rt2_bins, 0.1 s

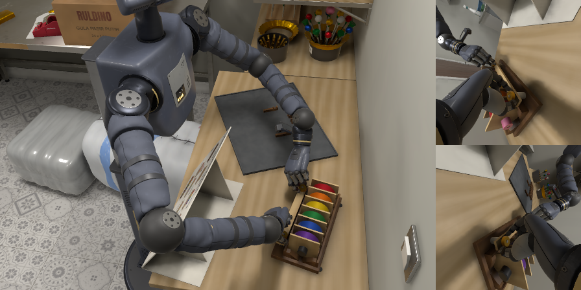R 478 -180 73, 40 17 -90, -41 91 -1, 18, tips 14 23 125, 15 69 126, 7 43 71, -10 41 63, -21 39 57. L 499 23 74, 41 -16 -90, 36 93 0, 13, tips 15 -28 124, 15 -68 125, 7 -44 65, -10 -42 57, -22 -41 52. Base. Camera 569 -931 1170, -25 67 -69, 95 31 -4

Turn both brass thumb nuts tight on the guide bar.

0 128 128 128 128 128 144 231 128 129 128 128 126 129 128 128 128 128 128 128 128 128 128 128 128 128 128 128 129 232 128 128 128 128 129 127 128 128 128 128 128 128 128 128 128 128 128 128
